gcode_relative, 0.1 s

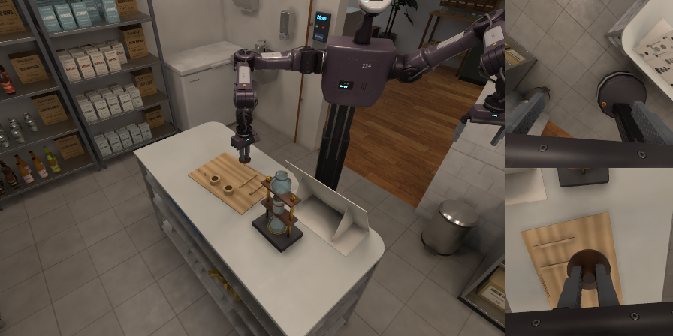R 470 -435 302, 1 -1 -100, 80 -60 1, 16. L 482 393 535, 0 0 -100, 0 -100 0, 110. Base. Camera 1441 -170 1087, -74 -18 -65, -23 97 0

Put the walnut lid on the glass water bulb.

T1 G91 G1 X9.3 Y11.7 Z19.1 A0.0 B0.0 C0.0 S8.1
